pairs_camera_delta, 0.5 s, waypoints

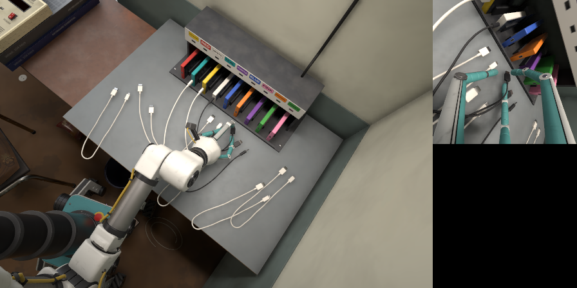R 39 -41 881, 42 -37 83, 91 18 -39, 35, tips 0 -25 200, 20 11 200, -20 11 199. Base. Camera 841, 8 -31 -95

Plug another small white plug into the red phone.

position x=+1 y=-3 z=-5 rotation rx=+0.1 ry=+0.0 rz=+0.0 grip=-1 thumb thumb_x=+0 thumb_y=+2 thumb_z=-1 index index_x=+0 index_y=+0 index_z=+0 middle middle_x=+0 middle_y=+0 middle_z=+0 | base forward=+0 left=+0 turn_left=+0.0
